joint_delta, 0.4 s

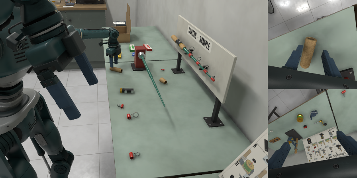R joints 115 73 -80 115 -84 101 -137, 416 -332 1268, 39 0 -92, 0 100 0, 110. L joints -16 57 25 72 58 -86 -48, 276 656 868, 0 1 -100, 34 94 1, 46. Torso joints 491. Base. Camera 552 -689 1505, -9 85 -52, 99 11 2

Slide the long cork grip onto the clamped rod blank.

L527478459471488535487495 B500500500
